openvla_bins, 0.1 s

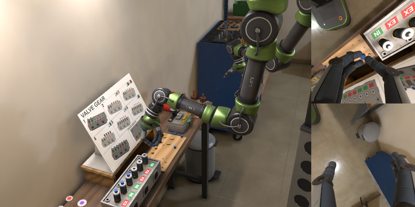R 507 -141 1996, -5 71 70, -69 -53 49, 126, tips 0 -75 146, 12 74 147, -12 74 147. L -11 179 1439, 12 85 51, -92 29 -28, 4, tips 0 12 145, 12 -11 147, -12 -6 146. Base. Camera 1867, -8 -86 -50

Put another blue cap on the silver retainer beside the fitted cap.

128 128 128 128 128 128 255 128 128 128 128 128 128 128 128 128 118 136 114 128 128 128 0 128 128 128 128 128 128 128 128 128 128 128 128
